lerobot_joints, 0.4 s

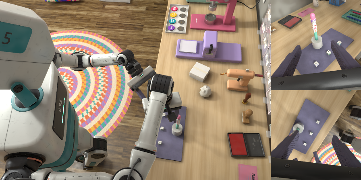R joints 89 9 -74 77 -94 106 152, 488 -11 223, 0 0 -100, -100 -9 0, 90. L joints 11 34 -11 117 -113 62 -28, 502 123 133, 51 -70 -51, -81 -59 0, 82. Torso joints 335. Base. Camera 426 -428 1111, -3 55 -84, 99 -9 -9
{"right_j1.pos": 89.5, "right_j2.pos": 8.8, "right_j3.pos": -73.8, "right_j4.pos": 77.1, "right_j5.pos": -94.3, "right_j6.pos": 105.7, "right_j7.pos": 152.1, "right_grip.pos": 70, "left_j1.pos": 10.6, "left_j2.pos": 34.3, "left_j3.pos": -11.1, "left_j4.pos": 116.9, "left_j5.pos": -113.0, "left_j6.pos": 62.3, "left_j7.pos": -28.2, "left_grip.pos": 64, "t1.pos": 335.3, "forward.pos": 0.0, "left.pos": 0.0, "turn_left.pos": 0.0}

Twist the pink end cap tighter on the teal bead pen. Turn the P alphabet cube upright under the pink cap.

{"right_j1.pos": 93.5, "right_j2.pos": 6.9, "right_j3.pos": -79.7, "right_j4.pos": 70.7, "right_j5.pos": -90.3, "right_j6.pos": 101.1, "right_j7.pos": 132.3, "right_grip.pos": 62, "left_j1.pos": 12.3, "left_j2.pos": 31.3, "left_j3.pos": -14.1, "left_j4.pos": 113.6, "left_j5.pos": -115.7, "left_j6.pos": 61.2, "left_j7.pos": -29.1, "left_grip.pos": 53, "t1.pos": 332.7, "forward.pos": -0.2, "left.pos": 0.0, "turn_left.pos": 0.0}
